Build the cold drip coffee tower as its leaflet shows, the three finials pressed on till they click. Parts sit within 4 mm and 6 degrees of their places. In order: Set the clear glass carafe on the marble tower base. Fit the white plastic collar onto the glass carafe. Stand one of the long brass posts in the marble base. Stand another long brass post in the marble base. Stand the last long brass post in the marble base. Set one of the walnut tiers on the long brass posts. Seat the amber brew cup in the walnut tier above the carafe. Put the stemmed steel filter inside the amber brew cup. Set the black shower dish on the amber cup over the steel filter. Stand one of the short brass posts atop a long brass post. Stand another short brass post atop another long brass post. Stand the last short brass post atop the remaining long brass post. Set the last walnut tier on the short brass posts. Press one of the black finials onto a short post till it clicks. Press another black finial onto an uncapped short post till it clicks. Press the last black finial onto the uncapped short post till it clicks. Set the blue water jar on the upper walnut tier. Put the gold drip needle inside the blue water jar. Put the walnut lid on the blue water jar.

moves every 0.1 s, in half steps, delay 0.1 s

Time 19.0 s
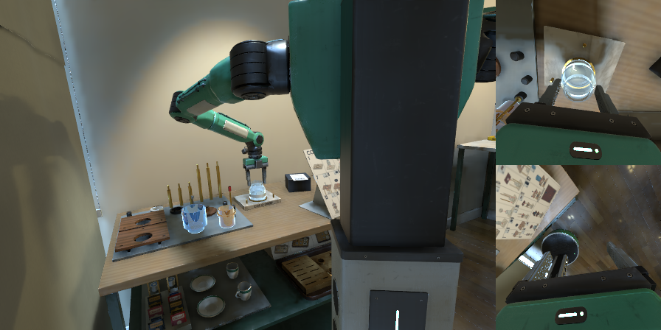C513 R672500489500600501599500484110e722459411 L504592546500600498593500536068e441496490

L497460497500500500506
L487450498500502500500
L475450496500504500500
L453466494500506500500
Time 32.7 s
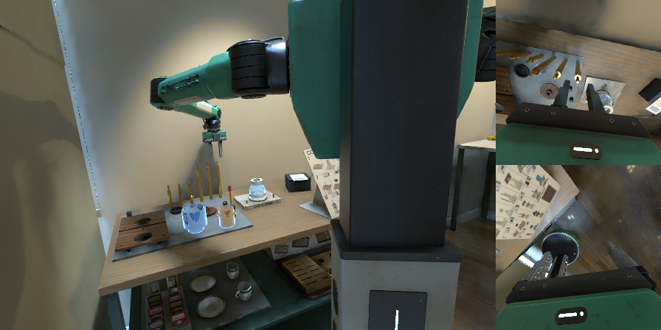C513 R672500489500600501599500484110e722459411 L456559568501600500593499537034e428484480

hold
hold
hold
L501498499
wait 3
L499514496
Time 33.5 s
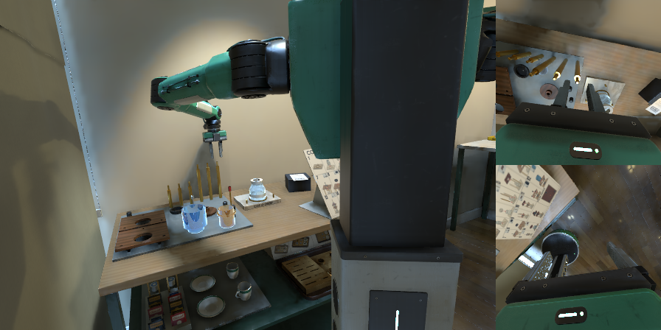C513 R672500489500600501599500483110e722459411 L456559568501600500593499537034e428484480

L497534494499500501500
L499548496
L500552497e514516512
L500552497
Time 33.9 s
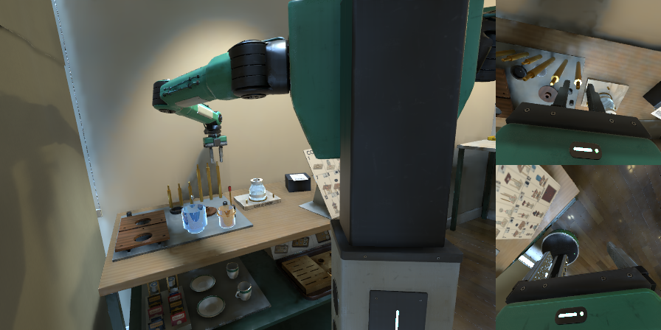C513 R672500489500600501599500483110e722459411 L456567568500600499593500536034e429486481

L500552497
L500554497
L500550497
L499538499
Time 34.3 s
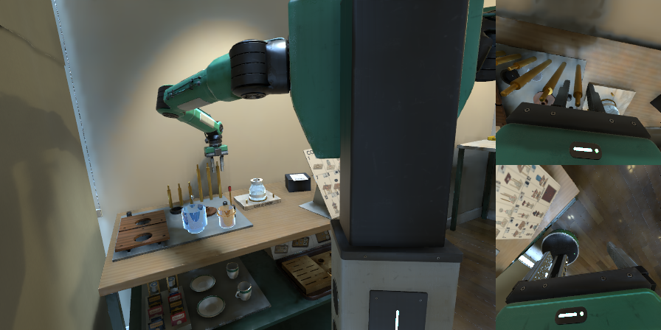C513 R672500489500600501599500484110e722459411 L456579568500600499593500537034e432490483

L500524497
L500510497
hold
hold
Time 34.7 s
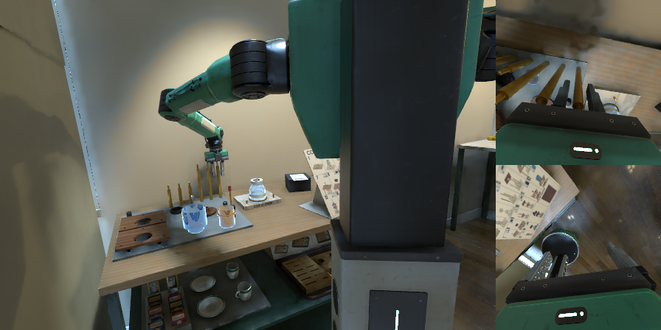C513 R672500489500600501599500484110e722459411 L456584568500600500593500537034e433493484

L500498497500500500466
hold
hold
hold
hold
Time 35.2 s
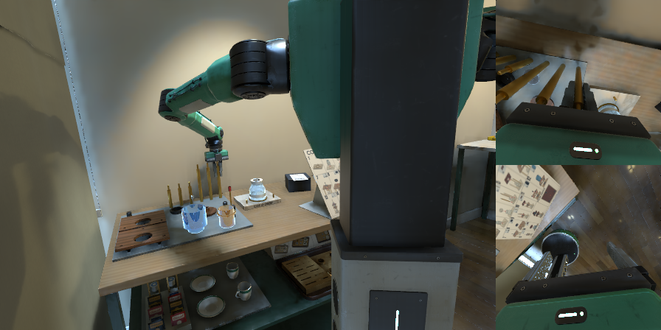C513 R672500489500600501599500483110e722459411 L456584568501600499593500537015e433493484

L500496497
L501490499
L500478500
L501464499
L503452497e496480501
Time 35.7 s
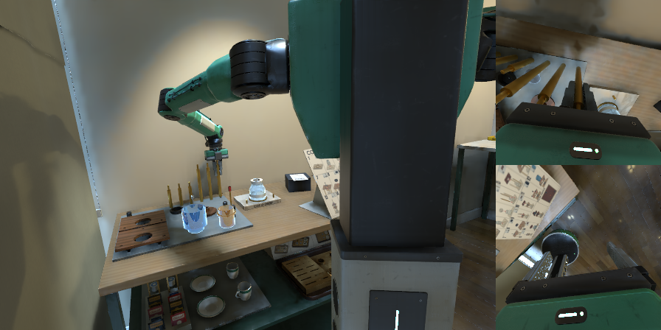C513 R672500489500600501599500484110e722459411 L456581568501600499593500537015e433493484

L510446496e496476501
L526446495e499478501
L546452493e505482509
L565458491e510482510
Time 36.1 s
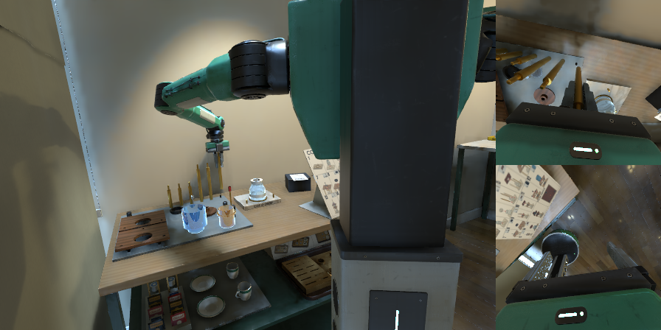C513 R672500489500600501599500483110e722459411 L460571567500600500593500537015e431488483

L580462491
L588462489
L592462487
L588462489
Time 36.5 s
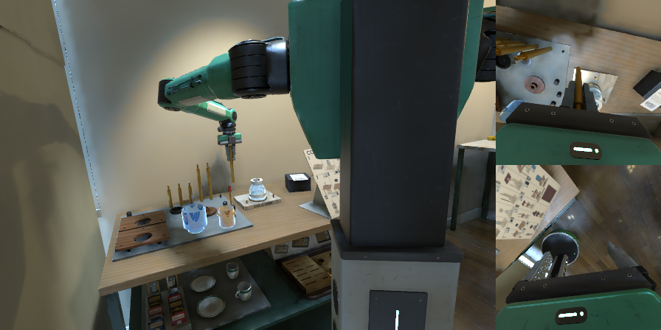C513 R672500489500600501599500484110e722459411 L477563565500600499593500537015e433485485

L581464490500500497500e529486528
L567470489
L550476492
L536482494
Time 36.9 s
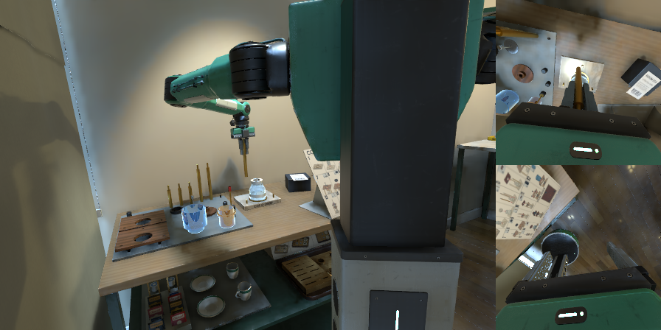C513 R672500489500600501599500483110e721460411 L493556563501600499593499537015e437482489

L523488495
L510492496
L503496497
hold
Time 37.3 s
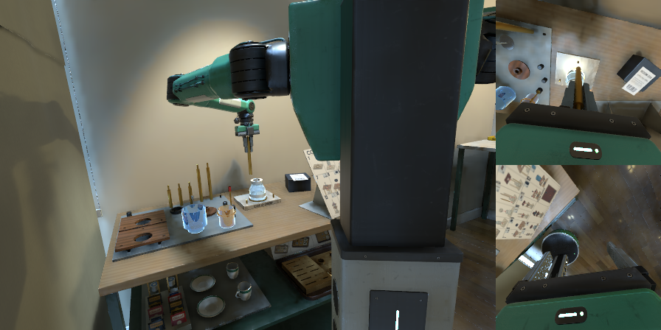C513 R672500489500600501599500484110e721459411 L497554563501600499593499537015e439481491

hold
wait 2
L499516499
L500536497
L500552497499500501500
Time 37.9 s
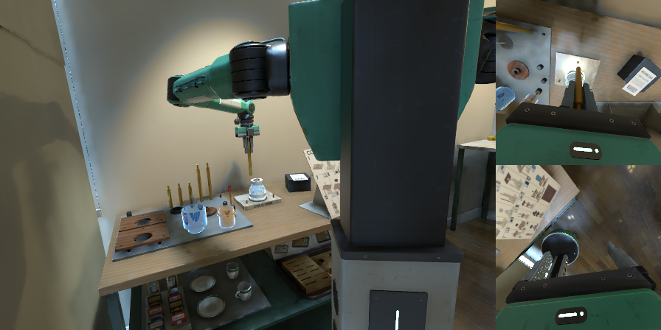C513 R672500489500600501599500483110e721459411 L497557563501600499593499537015e439482491

L500554497
L499542496501500501500
L499526496e510506507
L499510496
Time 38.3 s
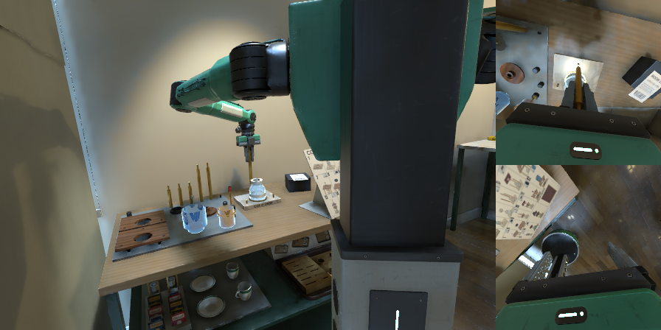C513 R672500489500600501599500484110e721459411 L497567563500600499593500537015e441487492

hold
hold
hold
L499510499
L499524499
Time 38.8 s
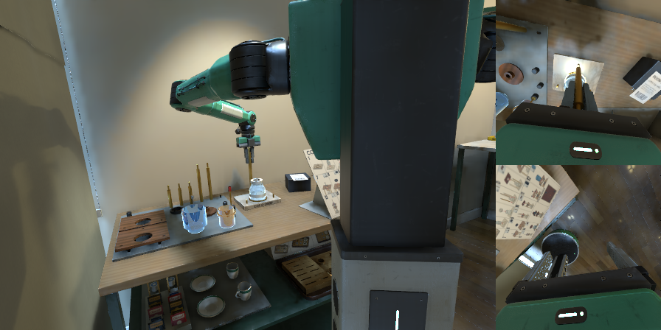C513 R672500489500600501599500483110e722459411 L497568562500600499593500537015e441486492

L499530499
L500528500
L501524499
L500522497
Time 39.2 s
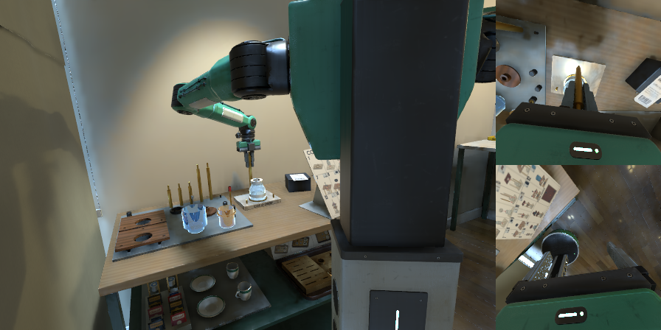C513 R672500489500600501599500484110e721459411 L497574563500600499593500537015e443489493

L499520499
L499520499
L499518499
L499512499
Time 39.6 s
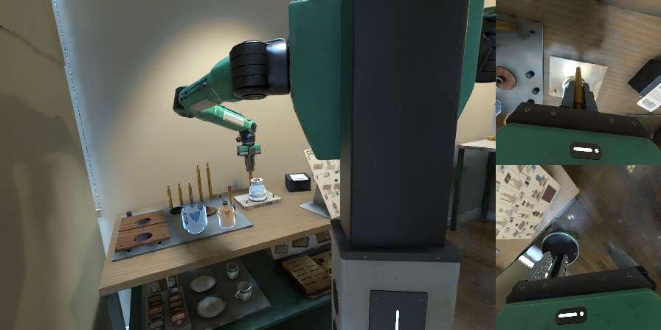C513 R672500489500600501599500484110e722459411 L497579563500600499593500537015e444492493

L499504499
hold
hold
L499500499500500500513
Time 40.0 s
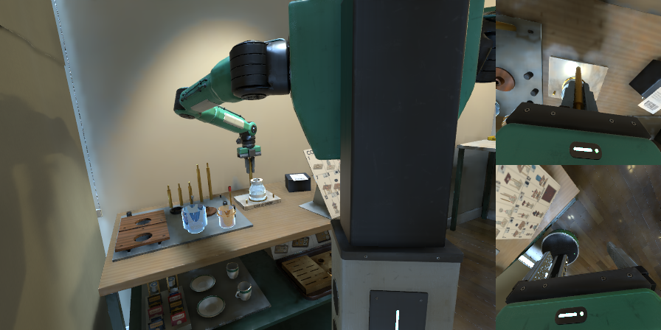C513 R672500489500600501599500483110e721459411 L497581563500600499593500537015e444493493

hold
L500500497
hold
L500494497
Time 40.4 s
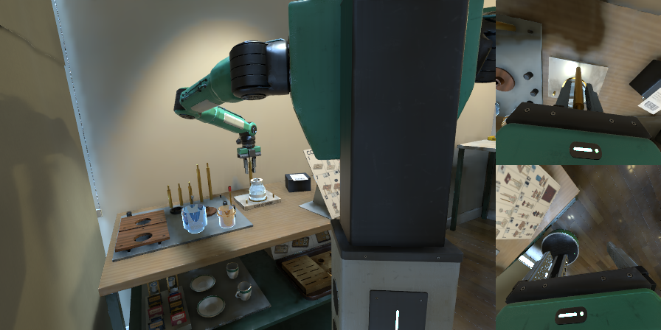C513 R672500489500600501599500484110e722459411 L497581563500600499593500537028e444493493

L499480499
L499460499
L499434499e492470497
L499416499e490460495
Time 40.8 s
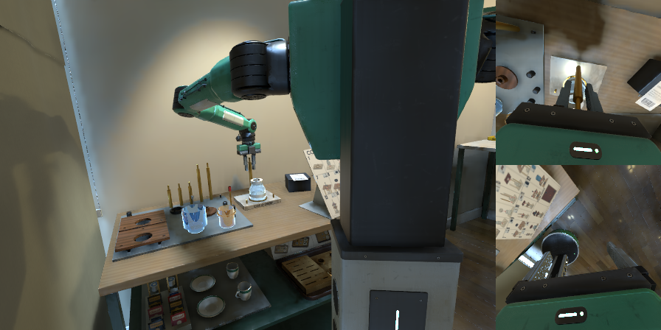C513 R672500489500600501599500484110e721459411 L497576563500600499593500537028e443491493

L500412500e493464498
L499422499500500500506e494470500
Re498502504 L484438498
L469452499e483484485
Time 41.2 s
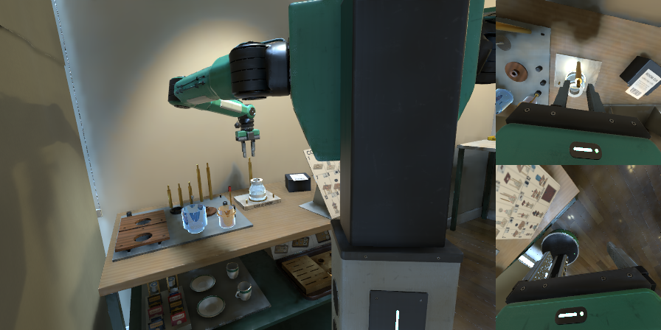C513 R672501489500600501599500483110e721460411 L497559563500600500593500537034e440483492

Re500492506 L449476498e478496485
L431500496e477502481
L415506497
L401506500
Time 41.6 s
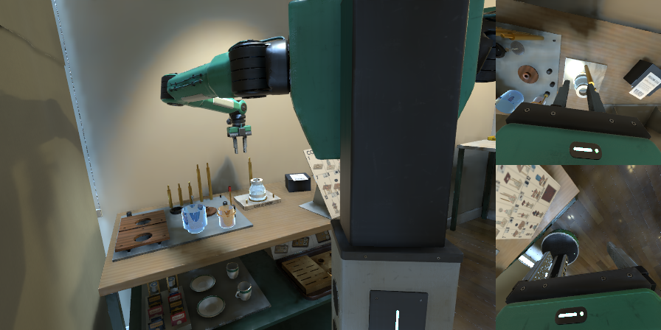C513 R672501489500600501599500483110e722459411 L485555563500600499593500537034e435481487

L394510498
L393510497
L397510495
L405510498e482500478
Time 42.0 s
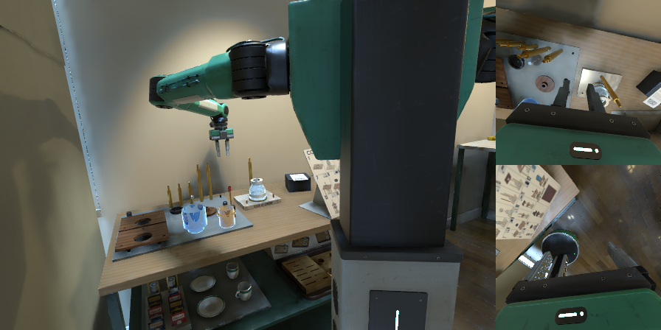C513 R672500489500600501599500483110e722459411 L462557563501600499593500536034e427482480

L421508497
L438506498
L456506497
L473502498501502501500
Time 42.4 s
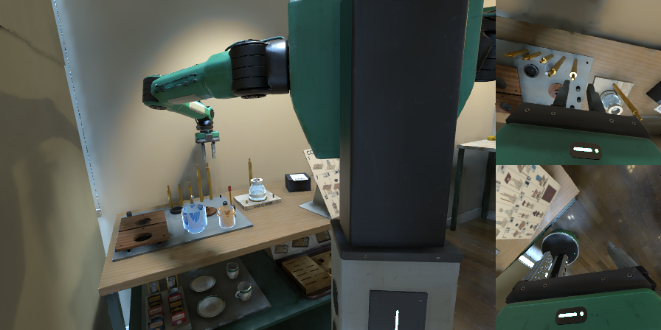C513 R672500489500600501599500483110e722459412 L447559563501600500593500536034e424483475

L486500497
hold
hold
hold
L503514500
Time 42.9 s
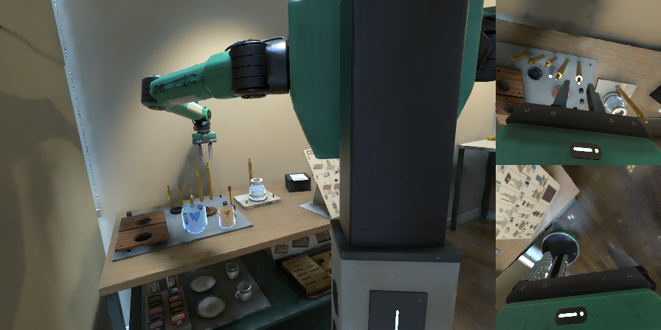C513 R672500489500600501599500483110e722459412 L444560563500600500593500536034e423483474

L504532499499500499500
L504546499
L501550499
L501552499
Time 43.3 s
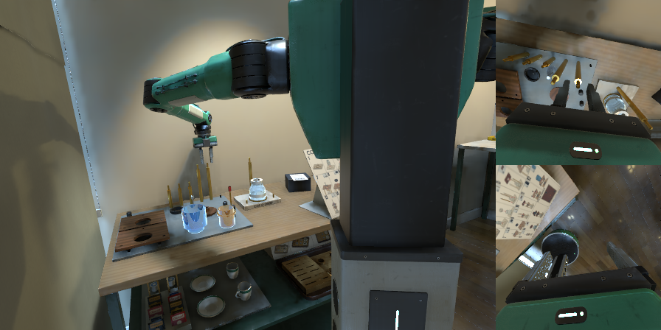C513 R672500489500600501599500484110e722459412 L445566563501600499593500536034e424486476

L500552497e514514512
L500552497
L501546499
L500536497
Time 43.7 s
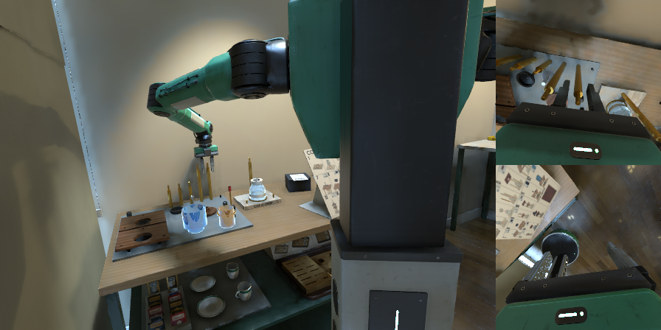C513 R672500489500600501599500484110e722459412 L445578563501600499593499536034e427489478

L500524497
hold
hold
L501496499
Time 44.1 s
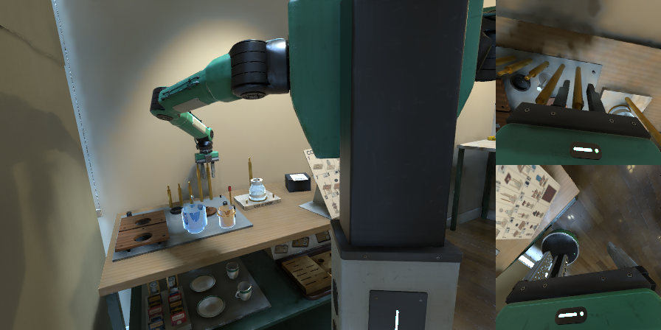C513 R672500489500600501599500484110e722459411 L445584563501600499593499536034e428492479

L501498499501500499466
hold
hold
hold
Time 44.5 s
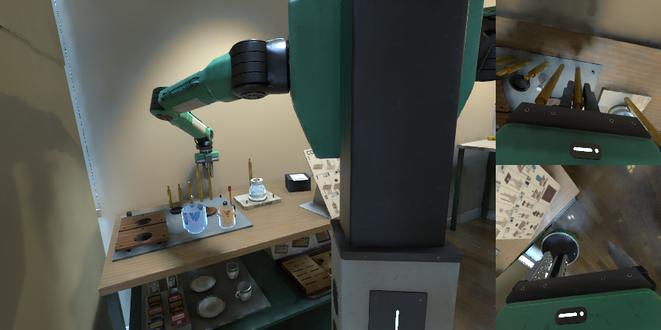C513 R672500489500600501599500483110e722459411 L445584563501600500593499536016e428492479

L501496499
L501494499
L501484499
L500470497
L502456496
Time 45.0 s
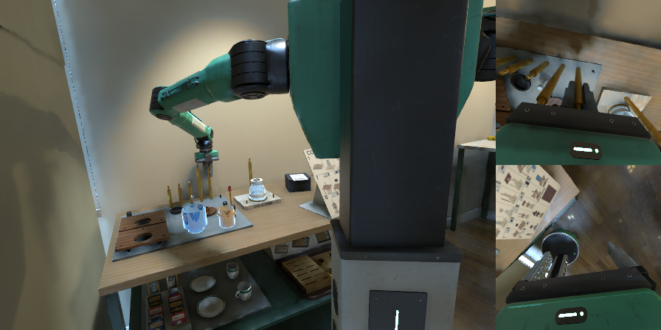C513 R672500489500600501599500484110e722459412 L445582563501600499593499536015e428492479

L507448493
L517448486
L532454478
L548460466e489478491
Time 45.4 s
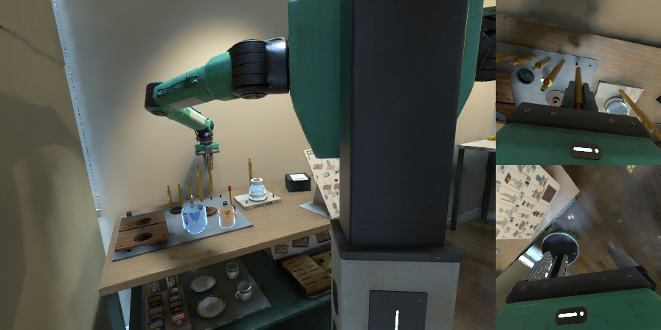C513 R672500489500600501599500484110e722459411 L447572562501600500593499536015e425488476

L564466457
L575468449
L580470445
L583468442
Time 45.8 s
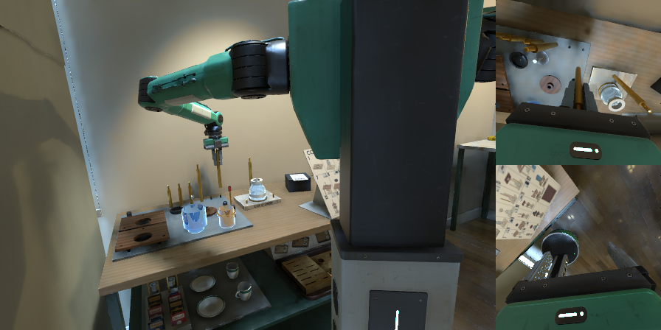C513 R672500489500600501599500483110e722459412 L461565552501600500593499536015e421484472

L584468443
L581468446e505488509
L575470449499498501500
L567474454
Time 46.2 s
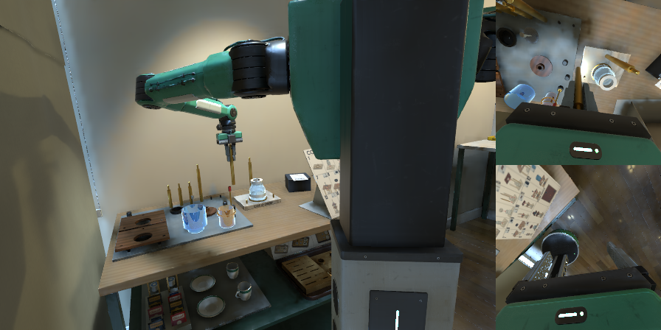C513 R672500489500600501599500483110e722459412 L478559541501600500593499536015e420482470

L555480462
L540484473
L528488480
L515492486
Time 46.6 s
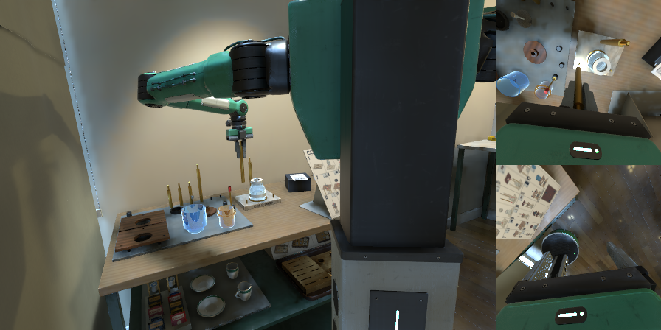C513 R672500489500600501599500484110e722459412 L489555534500600500593500537015e421481472

hold
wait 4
L499498499
hold
hold
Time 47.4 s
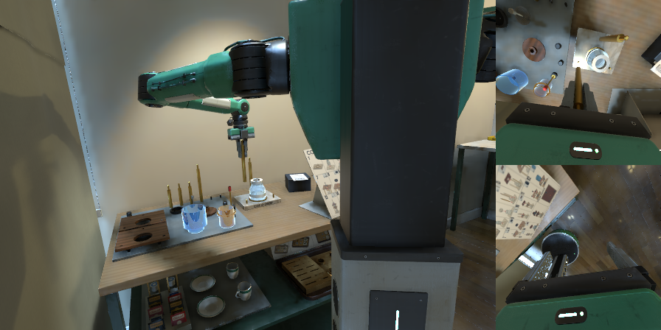C513 R672500489500600501599500484110e722459412 L490555533500600499593500537015e421481472

hold
L500516497
L500536497
L500548497
L503550497
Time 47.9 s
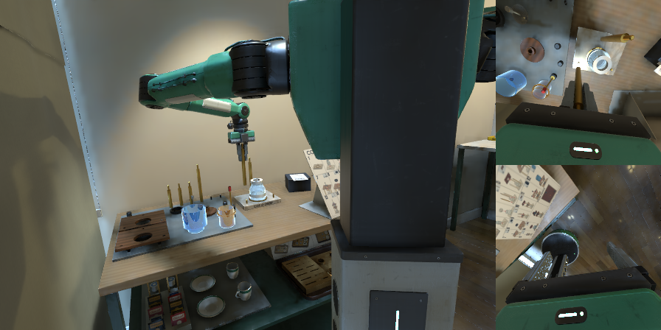C513 R672500489500600501599500483110e722459412 L490560533500600499593500537015e422482473

L502540496e511510512
L500526497e507504510
L500512497
L500502497
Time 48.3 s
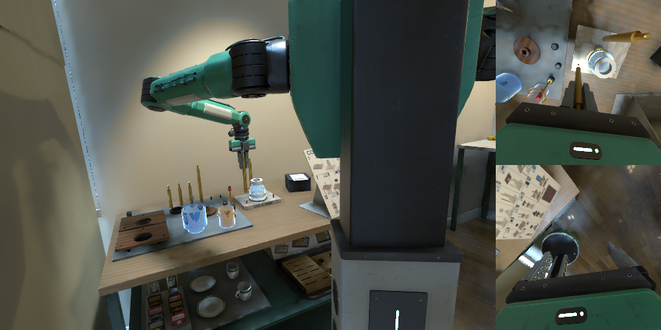C513 R672501489500600501599500483110e722459412 L490568533500600499593500537015e423484474

hold
hold
L500512497
L500524497499500499500
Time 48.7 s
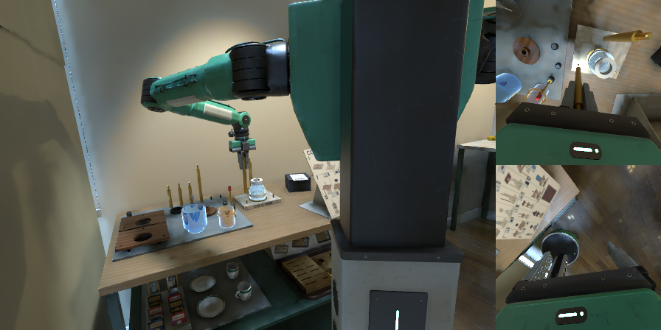C513 R672500489500600501599500484110e721460412 L490568533500600499593500537015e423485474

L500530497
L500528497
L499524499
L499520499
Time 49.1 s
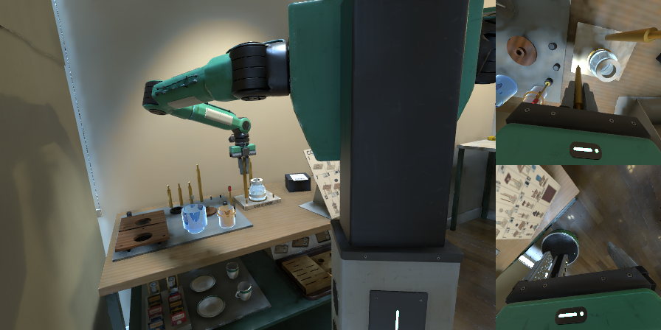C513 R672500489500600501599500483110e721460412 L490575532501600498593500537015e424487475

L500522497
L500522497
L500518497
L500512497
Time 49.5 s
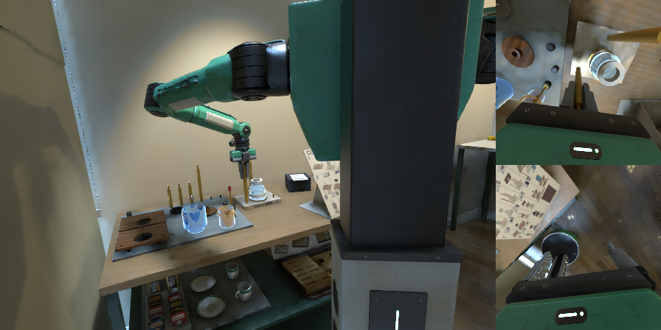C513 R672500489500600501599500483110e721460412 L490580533501600499593500537015e425489476

L500506497
hold
hold
L500498497500500500513
hold
